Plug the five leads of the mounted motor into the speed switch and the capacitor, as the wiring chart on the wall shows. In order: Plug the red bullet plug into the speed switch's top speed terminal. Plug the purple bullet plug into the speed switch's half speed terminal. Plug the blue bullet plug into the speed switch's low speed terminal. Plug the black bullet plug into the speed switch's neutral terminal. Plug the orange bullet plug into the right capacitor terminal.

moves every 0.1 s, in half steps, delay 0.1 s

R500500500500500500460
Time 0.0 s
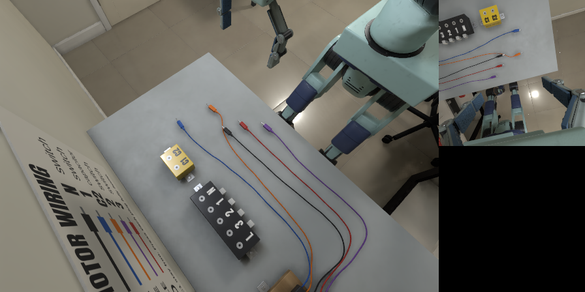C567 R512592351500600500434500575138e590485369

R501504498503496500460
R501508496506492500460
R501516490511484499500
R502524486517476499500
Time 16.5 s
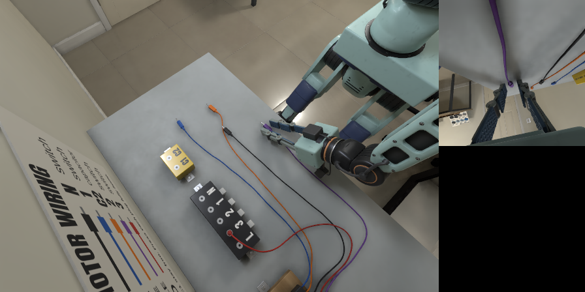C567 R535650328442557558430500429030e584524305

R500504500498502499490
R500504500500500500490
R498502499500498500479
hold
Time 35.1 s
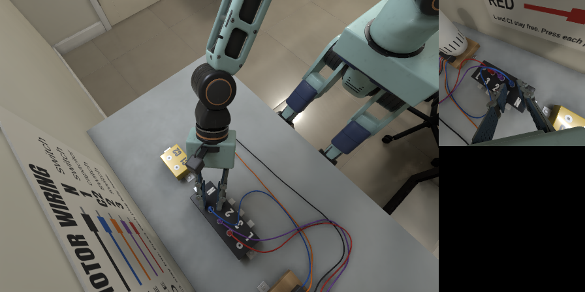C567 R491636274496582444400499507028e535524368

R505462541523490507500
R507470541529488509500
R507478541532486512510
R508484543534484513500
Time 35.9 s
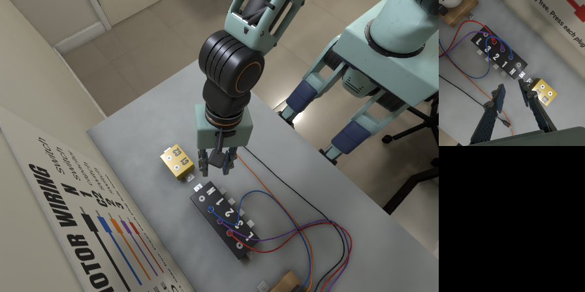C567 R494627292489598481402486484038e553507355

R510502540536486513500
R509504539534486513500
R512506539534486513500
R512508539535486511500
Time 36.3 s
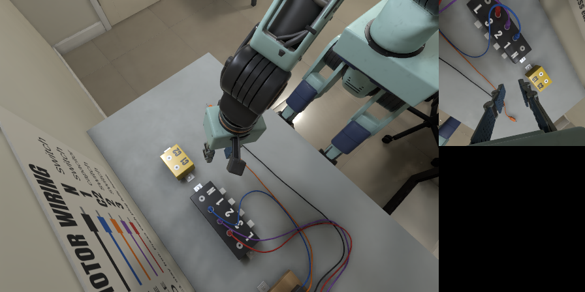C567 R496627301480598504406482470038e559504347

R512510539535486511500
R512512539535486511500
R513514537535484511500
R513516537535484514500e515514458
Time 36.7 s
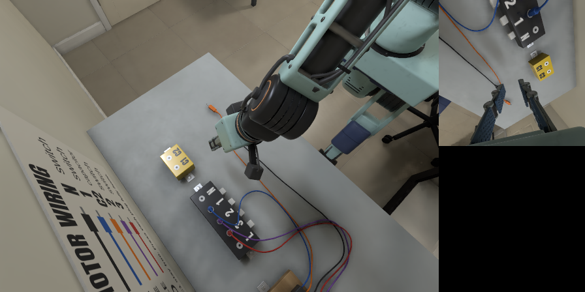C567 R499629309470592526412484456038e564505338

R511518536534486513500e514518456
R511520536532486512500e515524452
R513522534535486511500
R514526533535486511500
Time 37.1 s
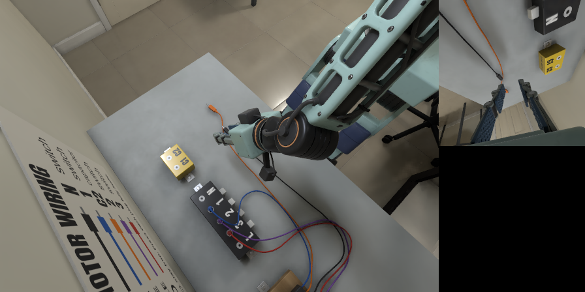C567 R501633317458580543419488443038e568508329

R511528530534486513500
R511530528532486512500
R509528523528488511500
R507522516520492507500
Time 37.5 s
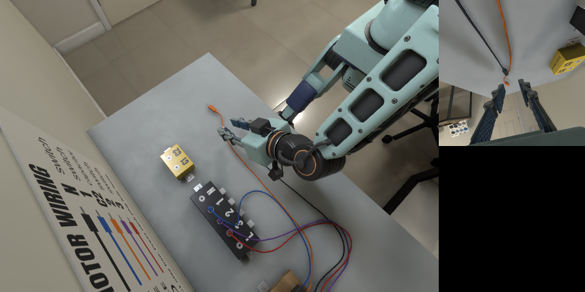C567 R504640323446563556426497432038e571517317

R503514508512496505500
hold
R500500500
hold
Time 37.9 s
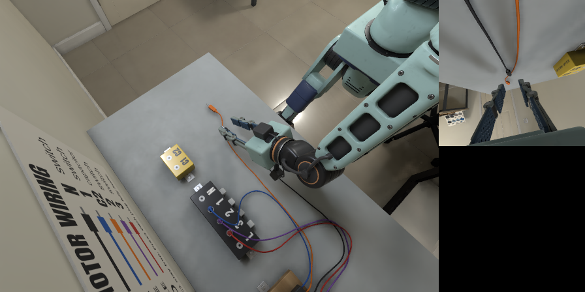C567 R504642325443557559428500430038e572523311

hold
R500512500500498500500
R499522502500496500500
R499528502
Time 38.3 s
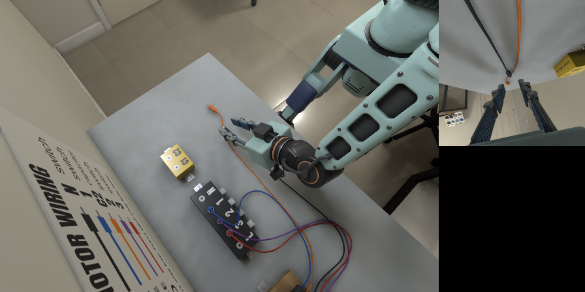C567 R504644325442557558429500430038e572524311

R500528500
R500524500
R500514500
R500506500
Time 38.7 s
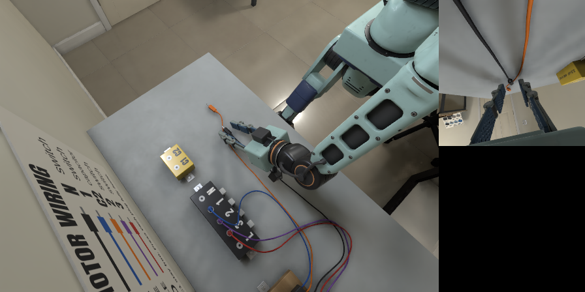C567 R504649325442557558429500429038e571528308

hold
hold
R500500500500500500462
hold
hold
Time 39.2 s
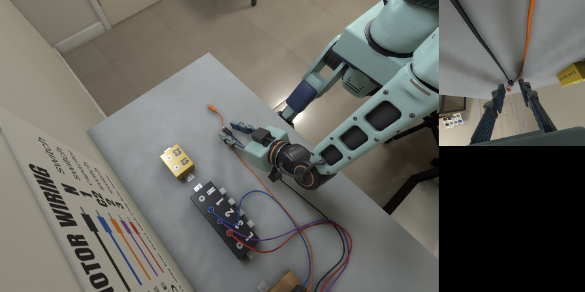C567 R504650325442557558429500429035e571529308

hold
hold
hold
hold
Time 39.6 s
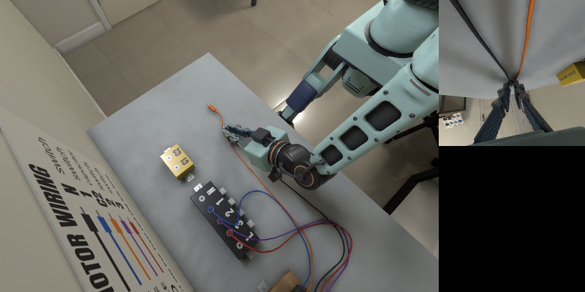C567 R504650325442557558429500429012e571529308

hold
R500492500498500499500
R500480500494502498500
R502470501487506494500
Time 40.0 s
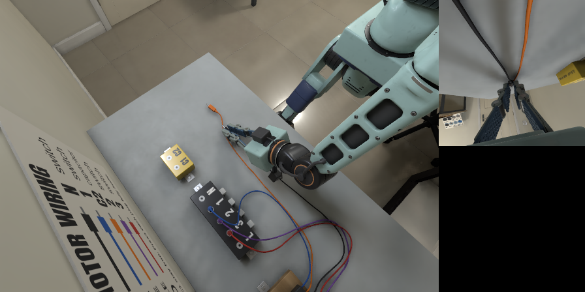C567 R504648325442558557429500429011e571528308

R503464500478510492500
R501466498474512491500
R500472500477512490500
R500480500482508493500
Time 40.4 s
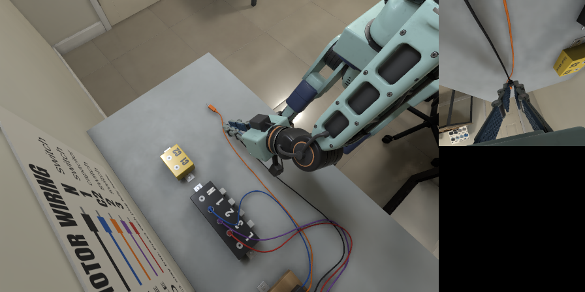C567 R504641325450570551424493435011e571516318

hold
hold
hold
hold
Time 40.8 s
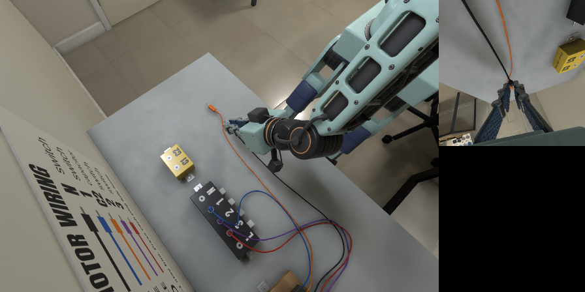C567 R504639325453574548423491437011e570512323

hold
R497494495496502499500
R495486488488506495500
R491474479480510493500
R487468473474512491500
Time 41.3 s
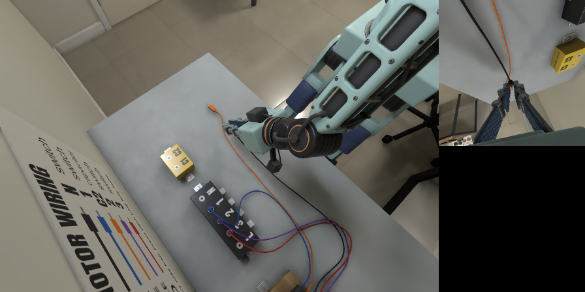C567 R504638324455576546421490439011e570510325

R485468466469512490500
R481472460468512488500
R481476460468514488500
R480480459467514490500
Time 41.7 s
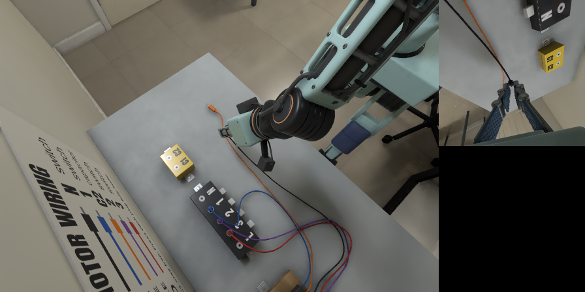C567 R501631317464588532415484450011e567504336

R481484460467512490500
R483486459467512490500
R483488459467514490500
R480492459467514490500
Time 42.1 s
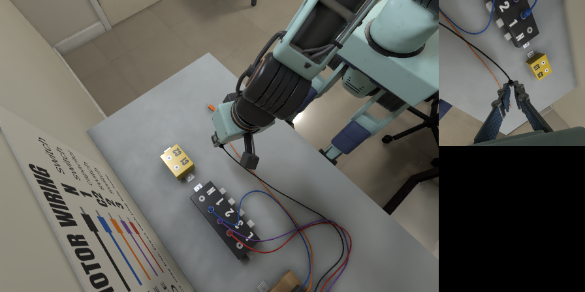C567 R497627308474596513409480463011e563502345

R481496460468512488500
R481498460468512488500
R483500462467514490500
R483504462467514490500
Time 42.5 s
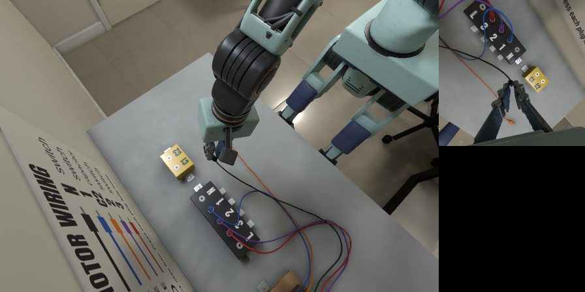C567 R493626299482598492405481477011e557504352

R484506460467512490500
R484508460467512490500
R484512463467514490500
R484514463467514490500
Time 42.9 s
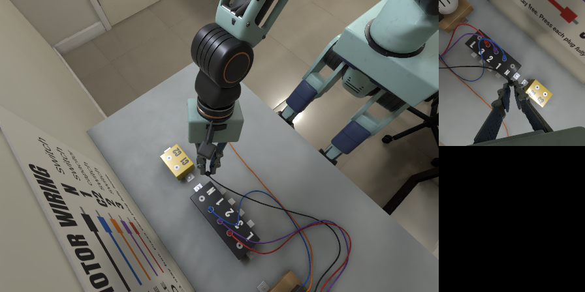C567 R489627290488594470402485491011e549508360

R486518464468512488500
R489520467469512490500
R491518474477510493500
R496514483483506496500
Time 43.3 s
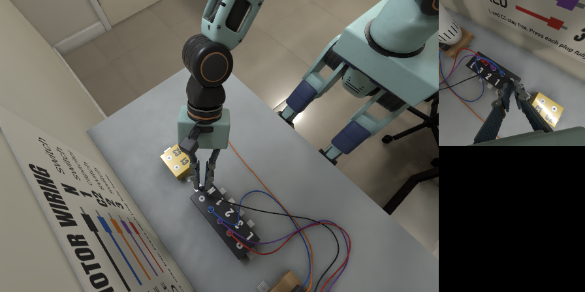C567 R486630283491586449400492504011e540517370

R499508492
hold
hold
hold
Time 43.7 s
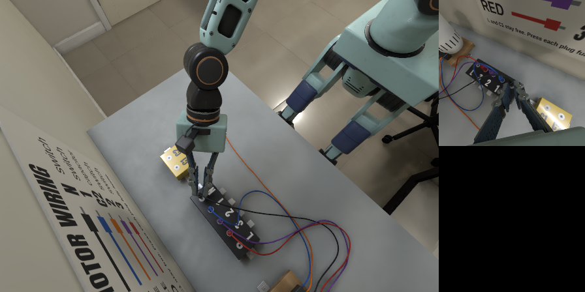C567 R485632280492582443400495507011e536521374

R500506500
R500512500
R500516500
R500516500
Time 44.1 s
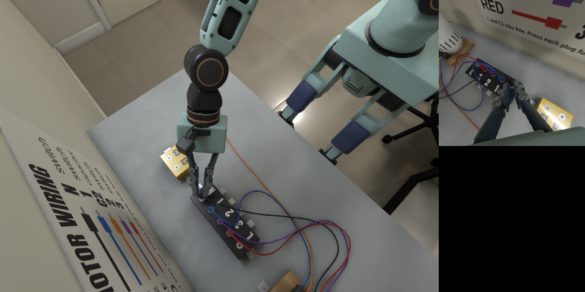C567 R485633280492582443400495507011e536522373

R500514500
R500514500
R502512501
R500512503
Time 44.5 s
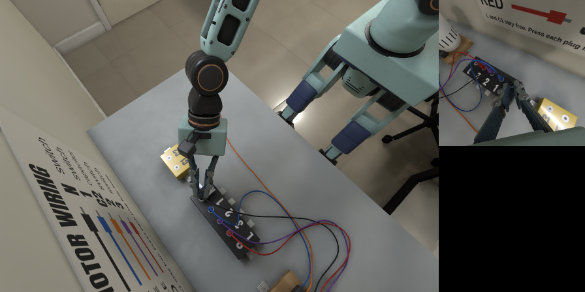C567 R485636280492582443400495507011e534524373

hold
hold
hold
R499508502
R499510502
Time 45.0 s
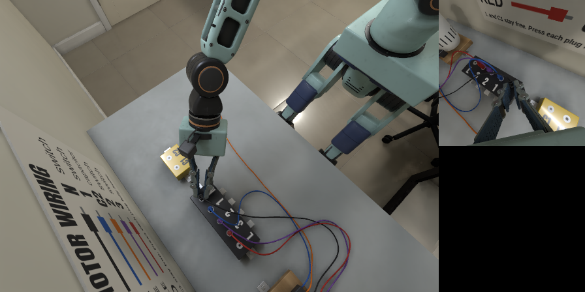C567 R485637280492582443400494507011e534524374

R500516503
R500520503
R499522502
R499518502
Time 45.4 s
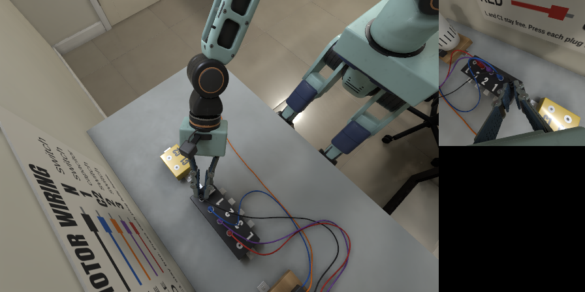C567 R485638280491581442400494507011e533526374

R499516502
hold
hold
R499506502
R500498500
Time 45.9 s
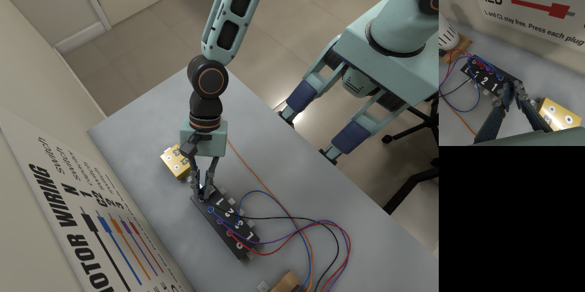C567 R485638280491581442400494507011e533526374

R500496500
hold
hold
hold
R500496503500500500516
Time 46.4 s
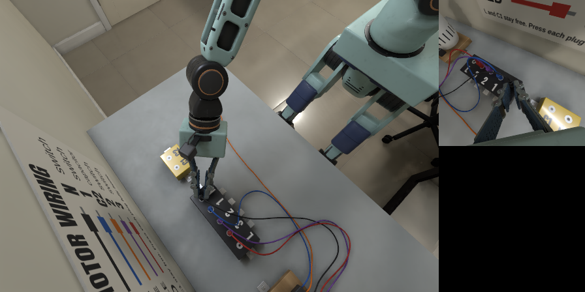C567 R485638280492582443400495507011e534525373

hold
hold
R500502500
hold
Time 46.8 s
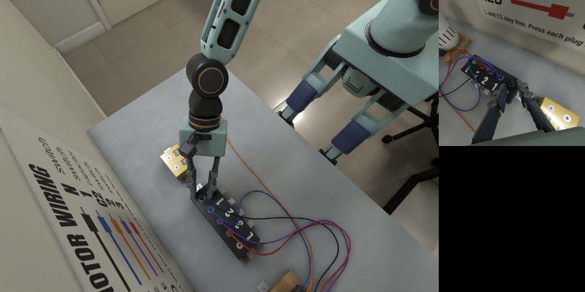C567 R485638280492582443400495507028e534525373

hold
R500496503
R502486510
R503474524506498502500
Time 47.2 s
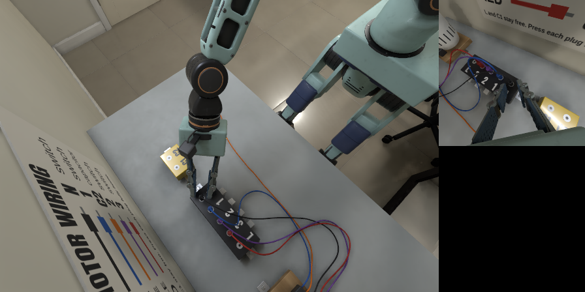C567 R485637281492582443400495507028e534525373

R503462539515494505500
R505460546522490508500
R506468552528486511500
R506480552532486512510
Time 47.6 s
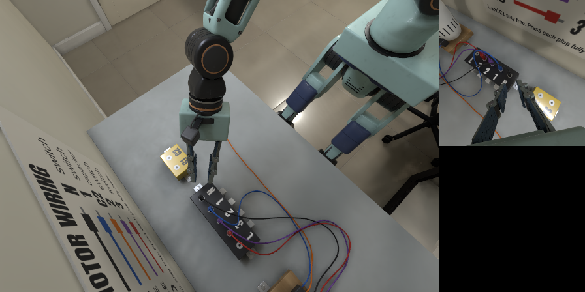C567 R486630290490588453401489501028e540516373

R502486549535486511500
R502490549535486511500
R504494551535486511500
R504498551535484511500
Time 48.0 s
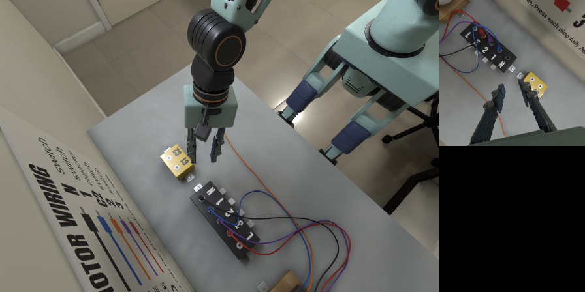C567 R487627301486596474403482486038e549507364

R504498551536484513500
R504500548534486513500
R505504549534486513500
R505506549535486511500
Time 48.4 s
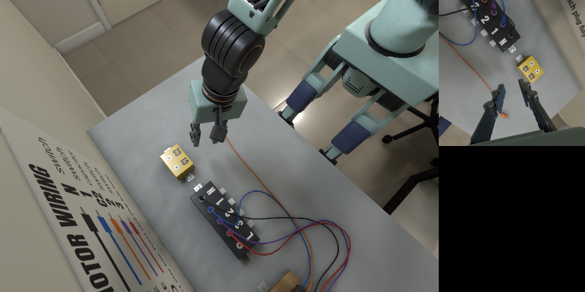C567 R488627311478598497407478470038e556503356

R505508546535486511500
R505510546535486511500
R507512548534486513500
R507514548535484514500
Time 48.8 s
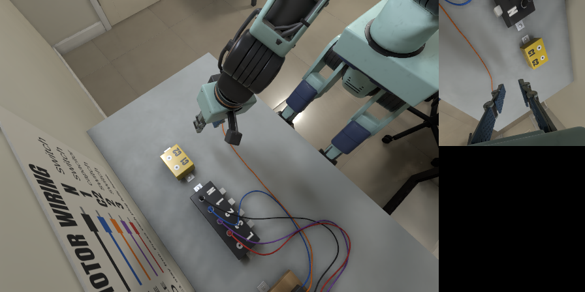C567 R488629322469593518413480455038e561502348

R508516546536484513500
R506518545535486511500
R506520545534486513500
R506522545534486513500
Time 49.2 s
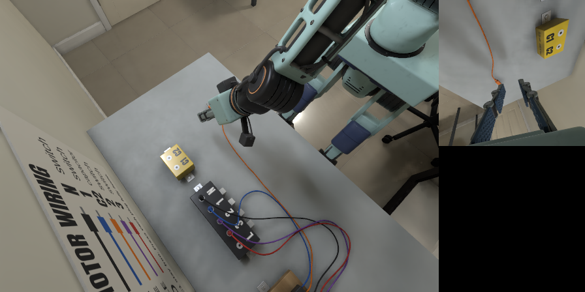C567 R490632332457583536421485441038e565504338

R508524543534486513500
R509528542534486513500
R507530538532486512500
R505530531528488511500
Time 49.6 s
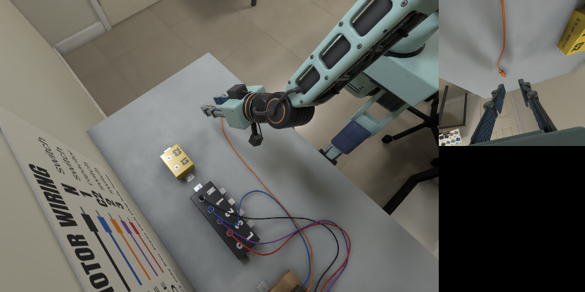C567 R491638341445567550429494430038e568512325

R503522521522492508500
R502512513515494505500
R502506504
R500502503500500500500
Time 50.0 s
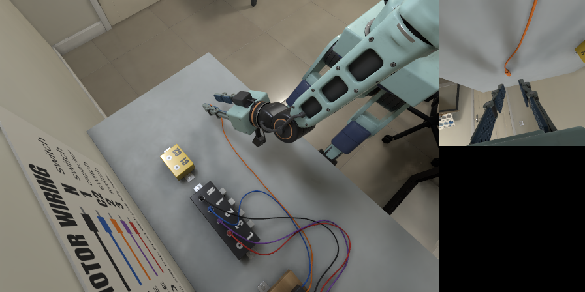C567 R492642345439557555434500425038e569521315

hold
hold
R500512500500500500492
R500524503500498500500
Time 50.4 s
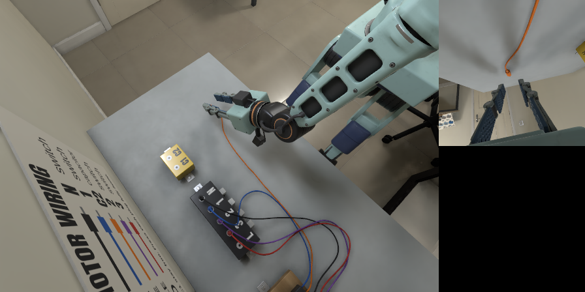C567 R492642346439557555433500425038e569521315

R499532502
R500534500500498500500
R500526500
R502516501
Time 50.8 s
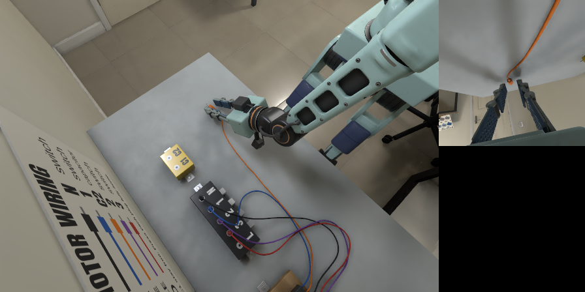C567 R492649346438557554434500425030e567526312

R500506500
hold
R500502500500500500490
R500502500500500500490
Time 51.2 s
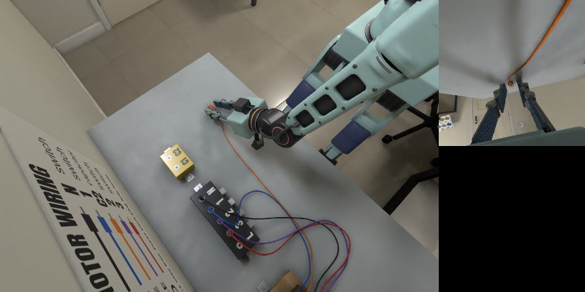C567 R492650346438557554434500425030e567528311

R498502499500500500490
R498502499500500500480
hold
hold
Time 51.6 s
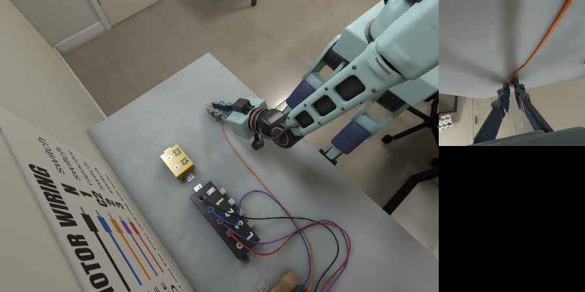C567 R492651346438557554434500425012e567528311

hold
hold
R500498500498500499500
R500488500497500497500
